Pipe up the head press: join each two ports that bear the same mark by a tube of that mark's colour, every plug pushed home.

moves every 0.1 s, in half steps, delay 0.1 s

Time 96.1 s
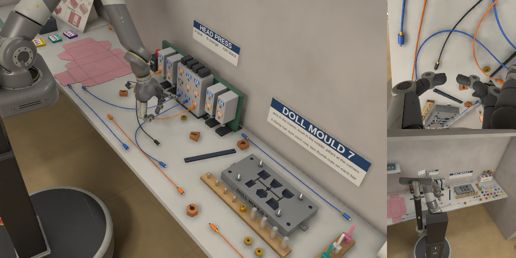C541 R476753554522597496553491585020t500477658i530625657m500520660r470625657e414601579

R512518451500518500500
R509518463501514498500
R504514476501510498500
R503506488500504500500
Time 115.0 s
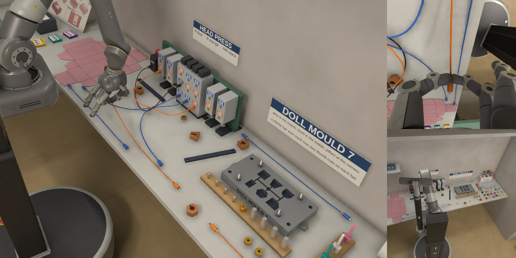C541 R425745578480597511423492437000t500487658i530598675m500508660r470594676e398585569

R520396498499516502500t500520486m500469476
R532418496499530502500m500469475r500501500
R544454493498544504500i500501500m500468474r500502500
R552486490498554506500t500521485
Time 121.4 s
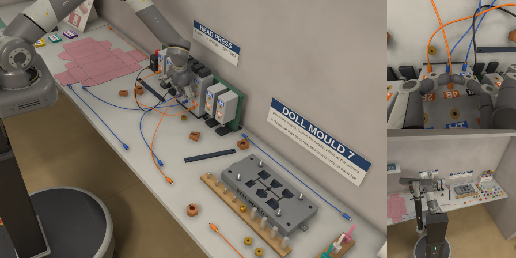C541 R502750598508596528438483576000t500487659i530624658m500509661r470627655e425615581

R498498499
R498496499
Rr500499501
Rr500498502
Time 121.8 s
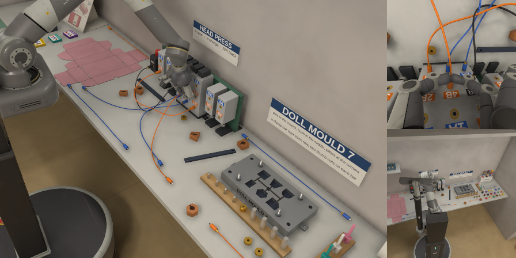C541 R502750598509596528438483576000t500487659i530624658m500509661r470627655e425614581

Rr500497503
Rr500497503
Rt500499499i500502498m500504499r500498502
Rt500489499m500514498
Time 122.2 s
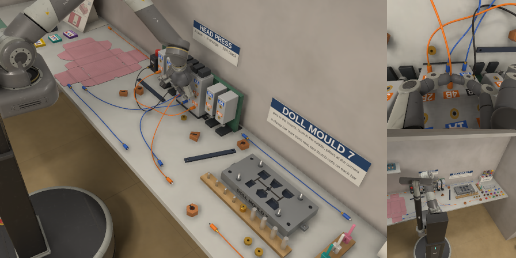C541 R502749598508596528438483576000t500487659i530624658m500509661r470626656e425614581

R499498497t500478499m500525497r500499501
Rt500472500i500502498m500530502
Rt500479504m500521506
Rt500489504m500510506
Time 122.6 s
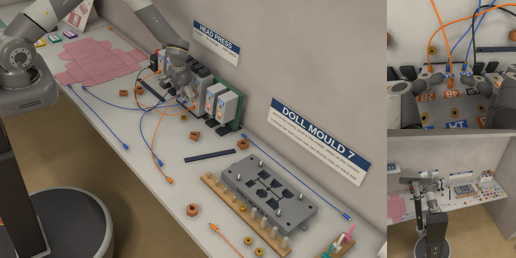C541 R501749597509595528438483577050t500464659i530624658m500537662r470625656e425614581

R500500500t500496504m500502504
hold
hold
hold
R500498500
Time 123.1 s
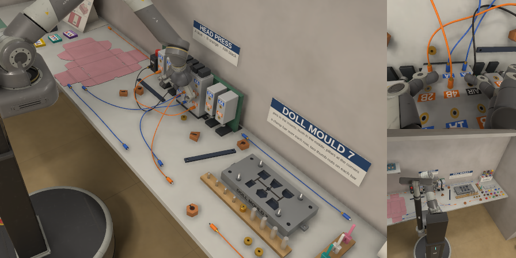C541 R501749597509595528438483577056t500460663i530624658m500539666r470625656e425614581

R498488495t500500501r500499500
R490478487
R472468473
R453462458r500501499
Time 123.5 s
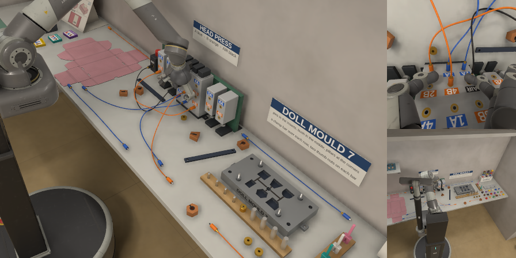C541 R499745594509595528438483577056t500460665i530623658m500539666r470624657e422609579

R432456451496500498500t500500499
R414450451493500495500
R402446465488500493500
R400446479482500490500
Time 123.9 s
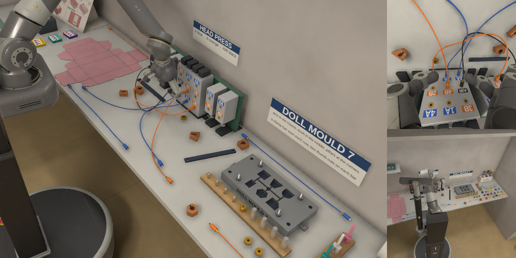C541 R481734584513596524438489577056t500460664i530623658m500539666r470625656e408593575

R413454489483500488500
R435464494488502493500
R467482495493502497500
R492496499
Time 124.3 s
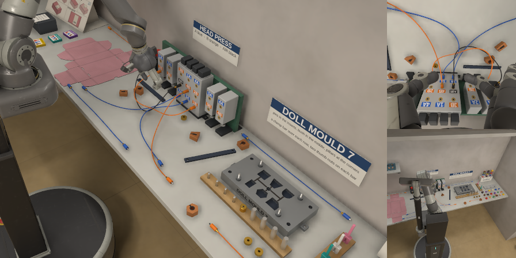C541 R467726582520597516438500578056t500460664i530623658m500539666r470625656e391583573

hold
hold
hold
R499500502
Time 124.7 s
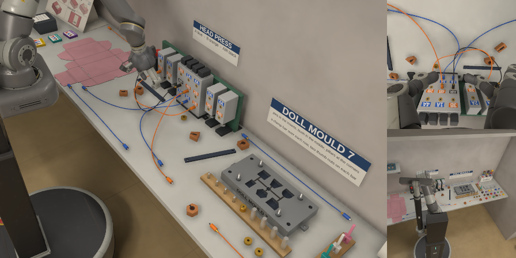C541 R467726582519597515438500578056t500460664i530623658m500539666r470625656e390583573

R501502509500498500500
R501506518501498498500
R500508526502498496500
R501510533503496497500
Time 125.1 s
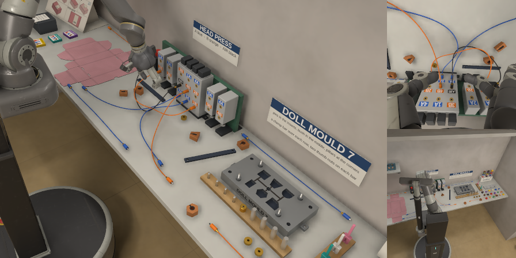C541 R467728586520597516437501578056t500460664i530623658m500539666r470625656e390584574

R499514543504496495500e509504499
R499516549504496495500e512504498
R495516557504496495500e510506502
R490518563505496493500e511506505
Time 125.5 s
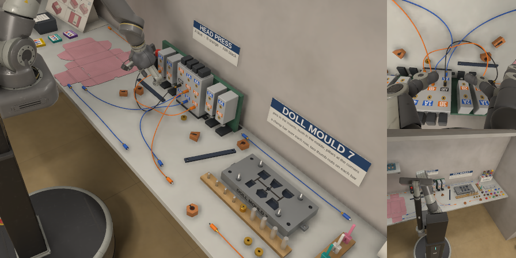C541 R467731597523595519435501576056t500460664i530623658m500539666r470625657e393586575

R486520568507496494500e512508503
R485520572507494494500e514508504
R479518576507494494500e516508504
R473516580506496496500e517508501
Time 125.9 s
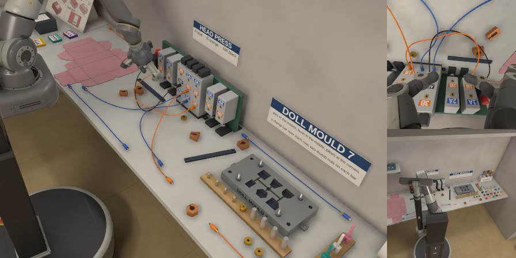C541 R463736613526593524432500573056t500460664i530623658m500539666r470625657e395588577

R466516579508498497500e517510501
R462514579508498497500e517510501
R456512579507498499500e520508500
R452508577506500501500e520508500
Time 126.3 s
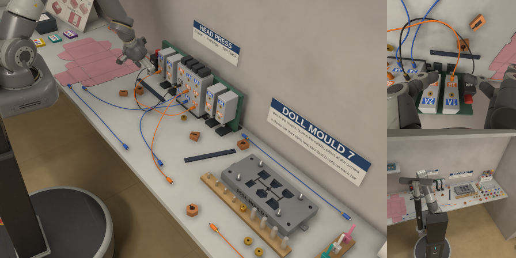C541 R455739630528592529431498572056t500460664i530623658m500539666r470625657e398590578

R449504574506500501500e518508499
R445502568506500502500e515508500
R442498565e516508498
R439494561503500503500e517508496
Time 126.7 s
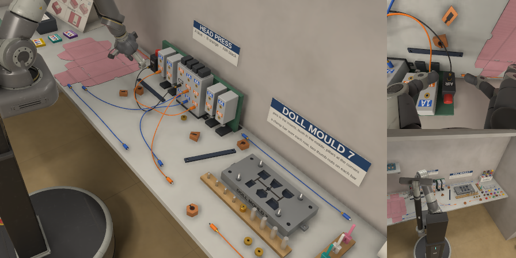C541 R443740646527591531432495573056t500460664i530623658m500539666r470625657e402592578

R439494552504502506500e514508497
R441492547503502508500e512506498
R443488543501500507500e512506498
R443486537499500506500e512506497
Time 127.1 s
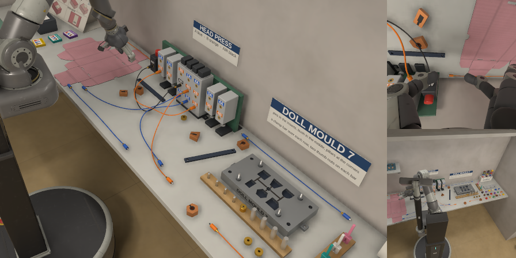C541 R429738656524592532433491574056t500460664i530623658m500539666r470625657e405594578

R448486530501500507500e512504498
R454488526e510504498
R458488521500502504500e510504498
R465490516499502506500
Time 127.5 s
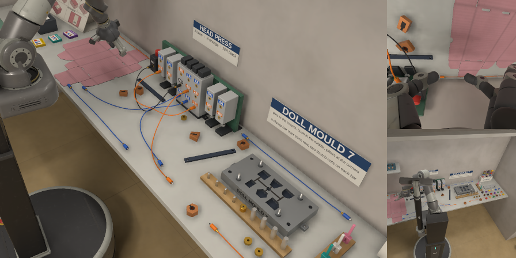C541 R419735663520592532434489574056t500460664i530623658m500539666r470625657e406595578

R473490512
R481492509500498504500
R487494505
hold
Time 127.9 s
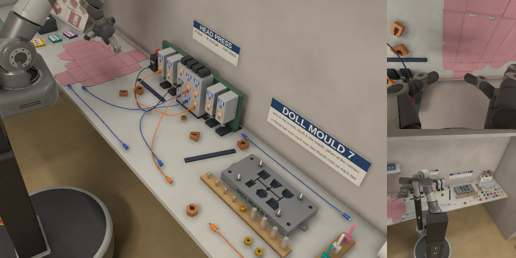C541 R414734665518593532434487574056t500460664i530623658m500539666r470625657e407595578

hold
R526510526503492499500t500499502m500501503e530526506
R553522555503484499500t500490512m500510512
R574534571503480499500t500481512m500517512
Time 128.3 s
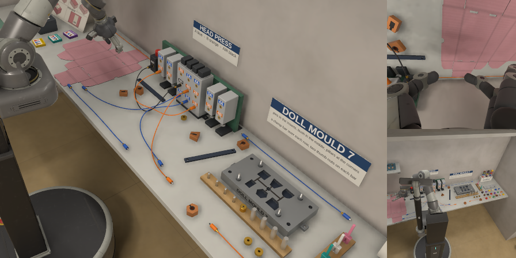C541 R419736670516593534430487570061t500458666i530623658m500541670r470625657e413600579

R581534580506476501500t500482509i500502498m500517508
R582532583507474499500
R586534580507474499500
R581534580507476499500t500498500
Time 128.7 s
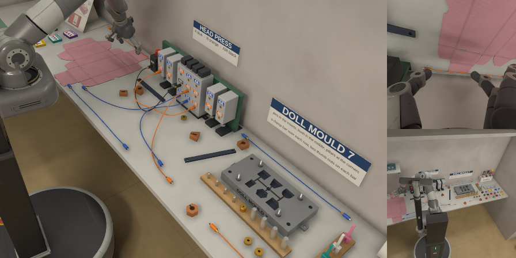C541 R437744688509592539418485555095t500439676i530623659m500558678r470625657e429621582

R575530573507478499500
R559524560506482501500
R545518543506488501500
R525508524504492500500
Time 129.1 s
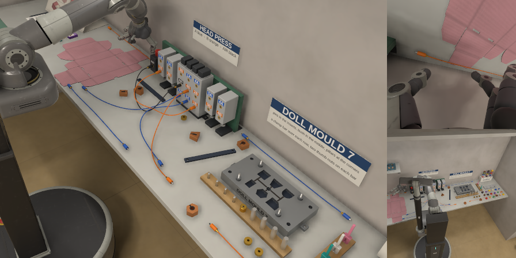C541 R450749701503590543411483543096t500439676i530623659m500558678r470625657e436641585

hold
hold
R501500498
hold
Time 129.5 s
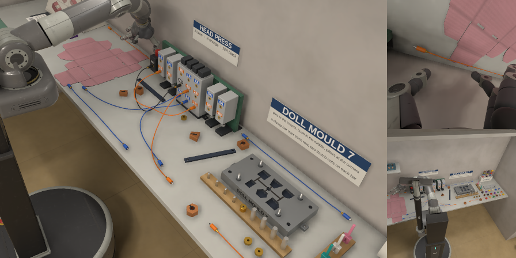C541 R451749702503590544411482541096t500439676i530623659m500558678r470625657e437643585

hold
R514536508
R526574515
R523584512e502578516
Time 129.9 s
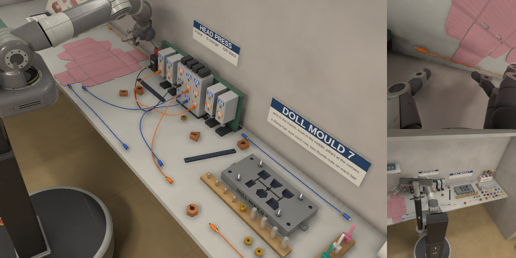C541 R454757704502590544411482541096t500439676i530623659m500558678r470625657e436650587

R513568505
R504546500
R502532501
R501516503
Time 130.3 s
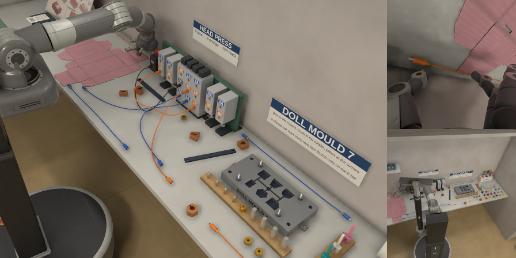C541 R456769705502590544411482541096t500439676i530623659m500558678r470625657e436660589

R500506500501500498500
hold
hold
R488504493
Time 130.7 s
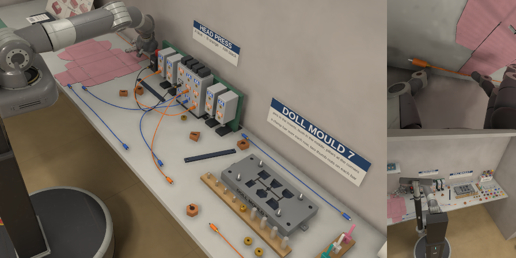C541 R456769705504590544410484541095t500440676i530623659m500558678r470625657e436660589

R474504485
R459502478
R454502476
R451502473
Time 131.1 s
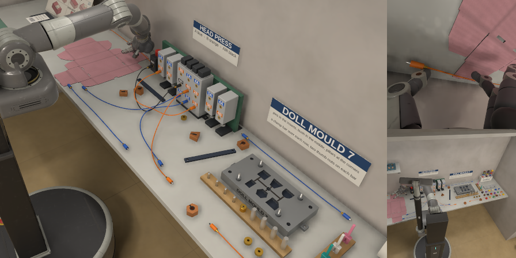C541 R449769701504590544410484541096t500439676i530623659m500558678r470625657e436653588

R450502470
R449502472
R450502474t500501501
R451502473
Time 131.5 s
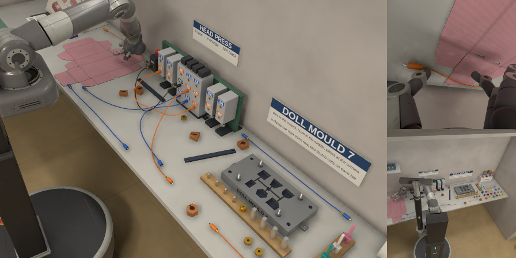C541 R438769695504589544410484541096t500439676i530623659m500558678r470625657e433643589

R454502474e485468505
R461502479e487476505
R470502483e487480505
R482502490e495490502
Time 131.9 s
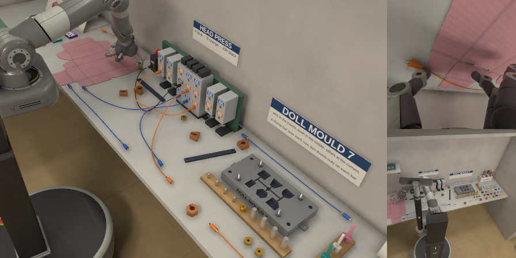C541 R430769691504590544410484541096t500439676i530623659m500558678r470625657e429636591

hold
R500494500
R504484502
R503468503t500501499
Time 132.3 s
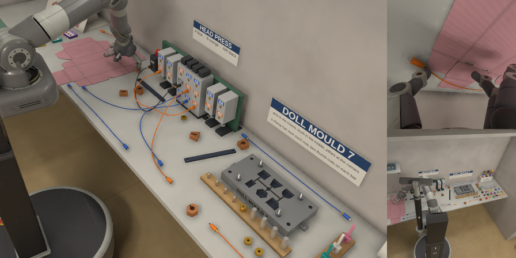C541 R430767690504590544410483541096t500439676i530623659m500558678r470625657e429635590

R500456500
R496450498t500500499
R496452498t500499500
R496470500
